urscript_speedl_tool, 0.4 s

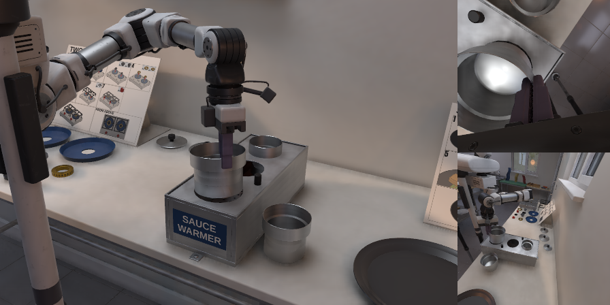R 3 378 806, 3 99 -11, 28 -12 -95, 2. Base. Camera 1445, 1 41 91, 100 -2 0

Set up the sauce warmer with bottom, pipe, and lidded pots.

speedl(in_tool([0.000, 0.012, 0.100, 0.24, 0.00, 0.00]), a=5)
rq_move(255)
set_base([0.000, 0.000, 0.000])
